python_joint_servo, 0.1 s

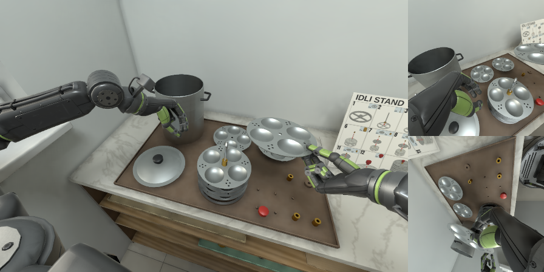R joints 47 53 -39 135 -118 64 21, 461 -91 1131, 68 73 5, 2 4 -100, 0, tips 15 41 124, 22 53 125, 7 52 125, -10 43 56, -22 42 51. L joints 75 84 -66 124 89 -52 51, 431 255 1099, -1 -50 -87, -100 0 1, 12, tips 15 -34 124, 24 -60 125, 6 -60 125, -10 -40 66, -22 -39 59. Torso joints 466. Base. Camera 99 34 1441, 67 29 -68, 40 -92 0
right.servo_j([0.813, 0.926, -0.673, 2.352, -2.055, 1.119, 0.373])
right.gripper.move(0.000)
right.move_thumb(0.015, 0.041, 0.124)
right.move_index(0.022, 0.053, 0.125)
right.move_middle(0.007, 0.052, 0.125)
right.move_ring(-0.010, 0.043, 0.056)
right.move_little(-0.022, 0.042, 0.051)
left.servo_j([1.304, 1.474, -1.151, 2.162, 1.547, -0.916, 0.888])
left.gripper.move(0.012)
left.move_thumb(0.015, -0.034, 0.124)
left.move_index(0.024, -0.060, 0.125)
left.move_middle(0.006, -0.060, 0.125)
left.move_ring(-0.010, -0.040, 0.066)
left.move_little(-0.022, -0.039, 0.059)
torso.move(0.466)
base.move(0.000, 0.000, 0.000)

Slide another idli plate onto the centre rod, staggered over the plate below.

right.servo_j([0.789, 0.930, -0.670, 2.438, -2.106, 1.146, 0.455])
right.move_thumb(0.020, 0.078, 0.103)
right.move_index(0.020, 0.038, 0.118)
right.move_middle(0.004, 0.034, 0.114)
right.move_little(-0.021, 0.041, 0.052)
left.servo_j([1.304, 1.472, -1.151, 2.159, 1.546, -0.916, 0.886])
left.move_thumb(0.015, -0.033, 0.124)
left.move_ring(-0.010, -0.040, 0.065)
left.move_little(-0.021, -0.039, 0.059)
